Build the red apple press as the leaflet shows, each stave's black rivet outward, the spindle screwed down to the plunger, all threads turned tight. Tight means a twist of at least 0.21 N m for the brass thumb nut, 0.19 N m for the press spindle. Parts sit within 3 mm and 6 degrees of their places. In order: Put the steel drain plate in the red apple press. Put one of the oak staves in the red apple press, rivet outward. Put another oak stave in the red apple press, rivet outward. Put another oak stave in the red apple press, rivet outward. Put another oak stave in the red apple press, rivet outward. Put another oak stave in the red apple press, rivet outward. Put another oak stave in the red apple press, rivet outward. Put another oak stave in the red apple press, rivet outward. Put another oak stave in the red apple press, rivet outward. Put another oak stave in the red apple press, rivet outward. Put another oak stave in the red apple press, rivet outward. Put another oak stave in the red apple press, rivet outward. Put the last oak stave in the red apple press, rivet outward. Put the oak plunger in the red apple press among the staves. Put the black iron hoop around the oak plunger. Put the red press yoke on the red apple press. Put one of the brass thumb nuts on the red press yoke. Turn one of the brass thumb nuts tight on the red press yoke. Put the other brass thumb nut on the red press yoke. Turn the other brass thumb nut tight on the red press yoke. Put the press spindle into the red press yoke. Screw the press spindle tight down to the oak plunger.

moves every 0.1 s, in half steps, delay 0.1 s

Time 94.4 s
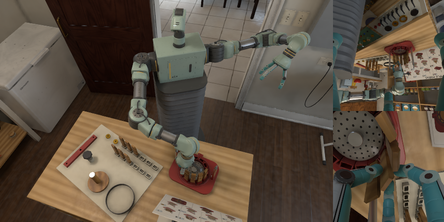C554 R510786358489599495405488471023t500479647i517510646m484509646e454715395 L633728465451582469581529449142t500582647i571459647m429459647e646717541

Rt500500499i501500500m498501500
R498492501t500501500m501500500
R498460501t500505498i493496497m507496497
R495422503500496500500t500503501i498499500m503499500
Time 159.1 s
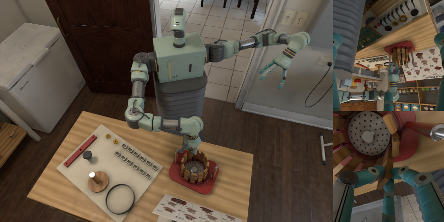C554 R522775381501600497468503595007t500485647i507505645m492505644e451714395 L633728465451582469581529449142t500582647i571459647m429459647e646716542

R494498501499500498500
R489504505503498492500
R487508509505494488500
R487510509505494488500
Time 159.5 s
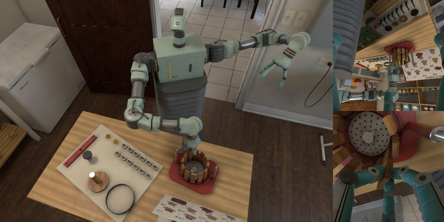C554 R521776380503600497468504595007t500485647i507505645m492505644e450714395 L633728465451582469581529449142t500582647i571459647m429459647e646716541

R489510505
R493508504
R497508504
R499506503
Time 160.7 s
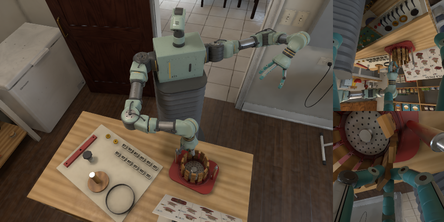C554 R520779381508600499466504594006t500485646i506505643m492505644e447718396 L633728465451582469581529449142t500582647i571459647m429459647e646716541

hold
hold
hold
hold
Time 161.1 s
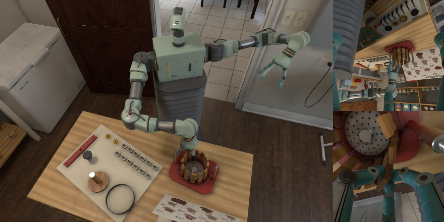C554 R520780381508600498466504594005t500484646i505505641m493505641e447719396 L633728465451582469581529449142t500582647i571459647m429459647e646716541

R497536504i490492495
R497534504
R497522504
R497506504
R496490502
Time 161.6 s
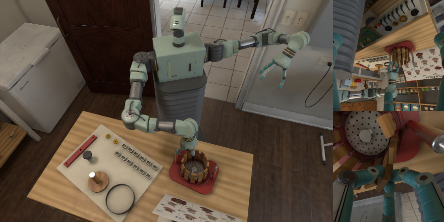C554 R520780381508600498466504594004t500484647i505505641m493505641e447719396 L633728465451582469581529449142t500582647i571459647m429459647e646716541

R498474501
R500462496i490491494
R503454492t500514493i492492495m508494495
R501462493t500512495i495494497m506495497
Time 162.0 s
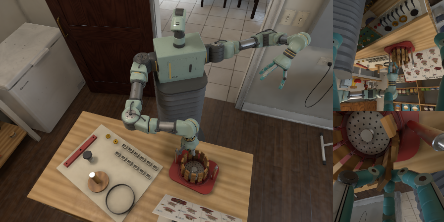C554 R521777380507600500466503594005t500485647i504505642m493505643e447717396 L633728464451582469581529450142t500582647i571459647m429459647e646716541

hold
Rt500512494
hold
hold
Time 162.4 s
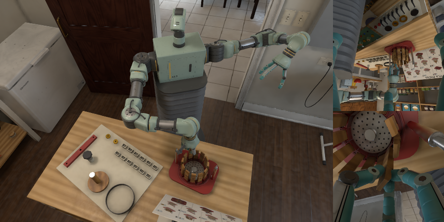C554 R521774380507600499466503594005t500484647i504506643m493505643e447714395 L633728465451582469581529449142t500582647i571459647m429459647e646716542

hold
hold
hold
R495498503
R495498503
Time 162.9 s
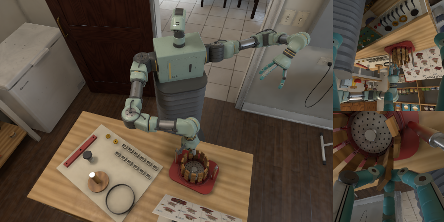C554 R521774379507600499466503594005t500485647i504506643m493506644e448714395 L633728465451582469581529449142t500582647i571459647m429459647e646716541

hold
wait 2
R496504506
R496512509
R495518512
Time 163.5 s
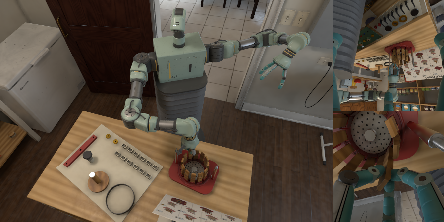C554 R521774380507600499466503594005t500485647i504506643m493506644e447714395 L633728465451582469581529449142t500582647i571459647m429459647e646716541

R495522512
R496518509
R496514504
R496510504
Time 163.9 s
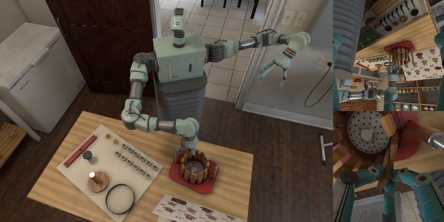C554 R520777381507600499466503594005t500485647i504506643m493506644e447717396 L633728465451582469581529449142t500582647i571459647m429459647e646716541

R496508502
R496506502
R496506502
hold
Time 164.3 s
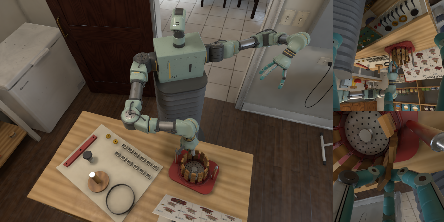C554 R520779381507600499466503594005t500485647i504506643m493506644e447718396 L633728465451582469581529449142t500582647i571459647m429459647e646716541

R497506504
R499512503
R499520503
R498528501
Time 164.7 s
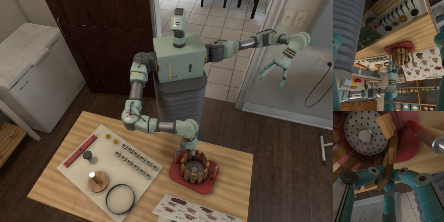C554 R520780381507600499466503594005t500485647i504506643m493506644e446719396 L633728465451582469581529449142t500582647i571459647m429459647e646716541

R496530502
R496524502
hold
hold
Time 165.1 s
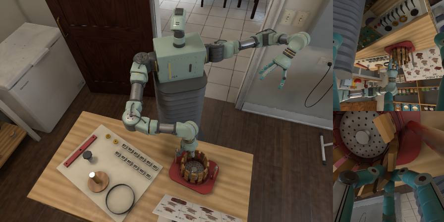C554 R520785381507600500466503594005t500485647i504506643m493506644e447721396 L633728465451582469581529449142t500582647i571459647m429459647e646716541

Rt500513494i494494496m507495496
hold
Rt500514492i492492494m509494494
Rt500511494i493494495m507495495
Rt500504499i498498499m503498499
Rt500499500i501500500m499500500
Rt500498500i502501500m498501500
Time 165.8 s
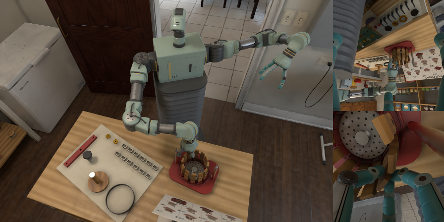C554 R520785381507600499466503594005t500484647i504506643m493505643e447722396 L633728465451582469581529449142t500582647i571459647m429459647e646716541

Rt500497499i503502500m497502500
Rt500496499i504503500m496503500
Rt500493499i513506503m491505502
Rt500495500i517507504m489506503
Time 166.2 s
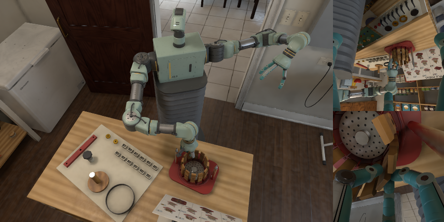C554 R520786381507600499466503594011t500481647i506507642m490507643e447722396 L633728465451582469581529449142t500582647i571459647m429459647e646716541

Ri519506505m487506504
Ri518506505m492503503
R496494502t500496500i518507504m494503501
R496458502t500495500i505503501
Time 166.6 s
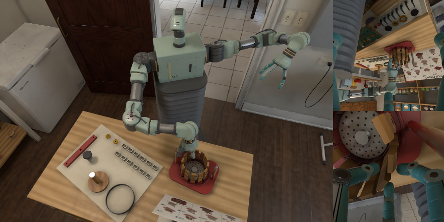C554 R520786381507600499466503594034t500476647i523513646m478513647e447722396 L633728465451582469581529449142t500582647i571459647m429459647e646716541

R492414502t500496500i498500500
R474374506i495499499
R447352511m499500500
R416348515501500502500
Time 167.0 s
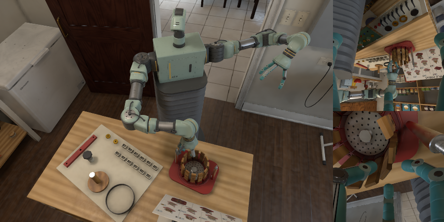C554 R519776381507600499466503594043t500471647i527515647m476514647e446716396 L633728465451582469581529449142t500582647i571459647m429459647e646716541

R389358516
R360388508502500504500
R341420495e372454544
R326456480502500504500
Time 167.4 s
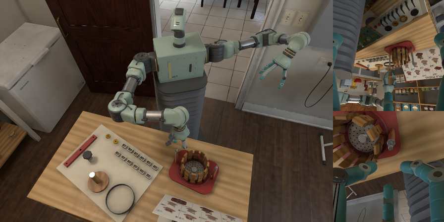C554 R505755383507600499466503594042t500471647i525515646m475514647e432701399 L633728465451582469581529449142t500582647i571459647m429459647e646716541

R321482469
R321504460500500504500
R321520456
R323530450
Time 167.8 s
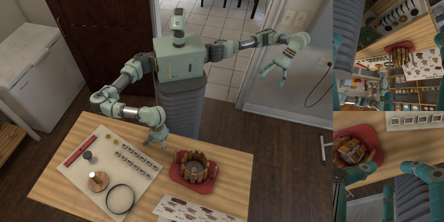C554 R478750378505600500466502594042t500471647i525515646m475514647e411698407 L633728465451582469581529449142t500582647i571459647m429459647e646716541

R324538448500502504500
R325542447
R325546447
R325548447
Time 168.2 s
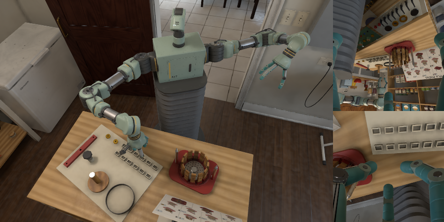C554 R451755370504600500466502594042t500471647i525515646m475514647e396701417 L633728465451582469581529449142t500582647i571459647m429459647e646716542

R325548447499500503500
R327548446500500504500
R328550448
R328554448
